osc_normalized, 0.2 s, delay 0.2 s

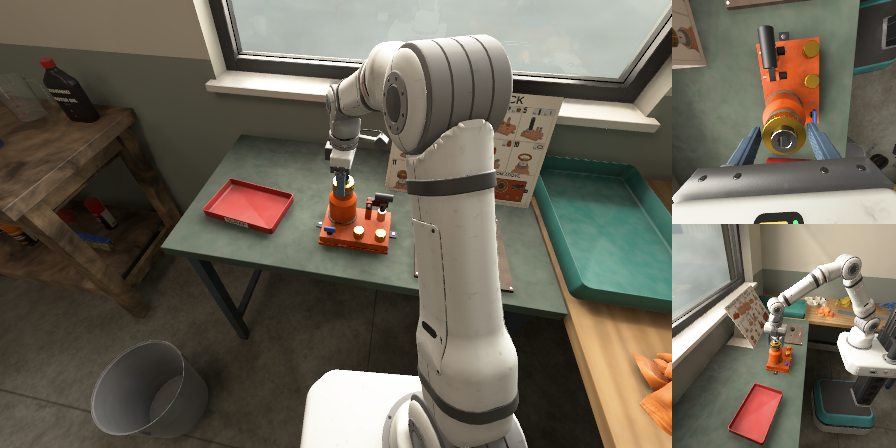R 605 183 158, 0 0 -100, -99 12 0, 65. Base. Camera 1 156 684, 65 5 -75, 8 -100 0

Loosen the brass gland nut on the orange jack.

[0.002, 0.001, 0.003, 0.000, -0.007, -0.717, -0.19, 0.000, 0.000, 0.000]
